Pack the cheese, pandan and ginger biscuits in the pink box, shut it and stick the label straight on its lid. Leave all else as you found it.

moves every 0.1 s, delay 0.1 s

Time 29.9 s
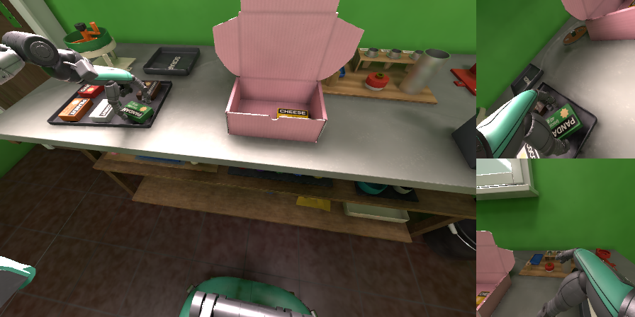C554 R606537315445569547540473587096t515488623i523606624m506606625r490540566l479539560e619515186 L423584360500600500452500412067t515494624i524413626m506412626r490460566l478461560e377542262 E510541

hold
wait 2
L500500500t500497500i500502500m500503500
Lt500495500i500504500m500505500
Li500504500
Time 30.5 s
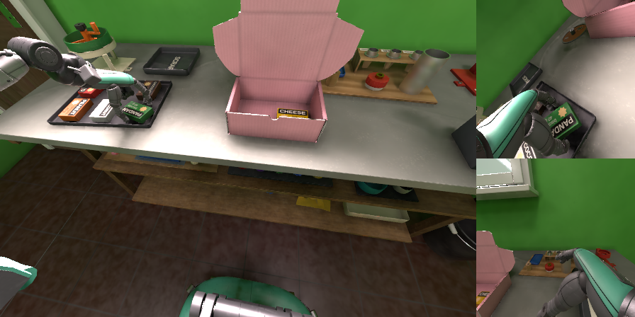C554 R606537315445569547540473587096t515488623i523606624m506606625r490540566l479539560e619515186 L423586360500600500452500412066t515494624i524413626m506413626r490460566l478461560e377542262 E510541

Lt500496500i500505500m500505500
Lt500496500i500505500m500505500
Lt500496500i500505500m500506500
Lt500496500i500505500m500506500
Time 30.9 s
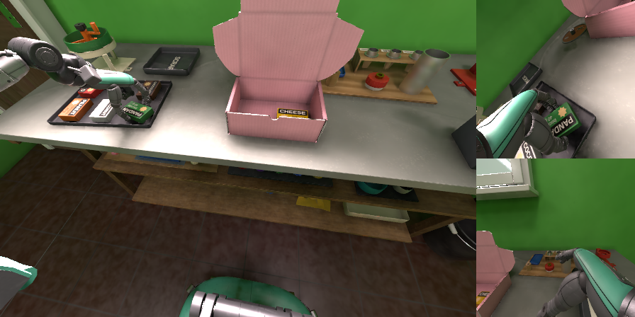C554 R606537315445569547540473587096t515488623i523606624m506606625r490540566l479539560e619515186 L423586360500600500452500412055t515488624i524419626m506419626r490460566l478461560e377542262 E510541

Lt500496500i500505500m500506500
Lt500501500i500501500m500501500
Lt500495500i500501500m500502499r500500499l501500499
Lt501490499i500503499m500504498r500500497l501499498
Lt501486498i499505499m500505498l501500497
L500497500t501488498r500500497l501500497
